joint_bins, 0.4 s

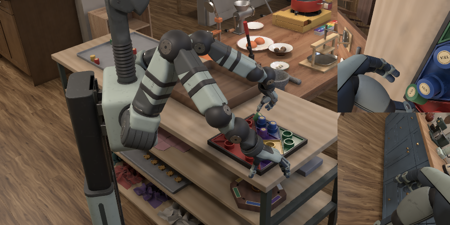R joints 157 -4 -49 126 -42 -5 -23, 433 -360 202, 0 0 -100, 100 0 0, 81, tips 13 -10 103, 18 89 104, 3 90 105, -11 90 102. L joints 121 -16 7 69 36 -42 14, 585 169 82, -39 17 -90, -82 -51 26, 45, tips 13 -10 105, 20 -68 105, 6 -68 105, -9 -34 55. Torso joints 735. Base. Camera 109 -1292 1039, 5 85 -53, 99 -11 -9

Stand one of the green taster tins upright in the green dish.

128 128 128 128 128 128 128 255 128 128 128 128 128 128 128 128 128 128 128 128 115 124 120 111 133 112 130 142 128 128 128 128 128 128 128 128 128 128 128 128 128 128 128 128
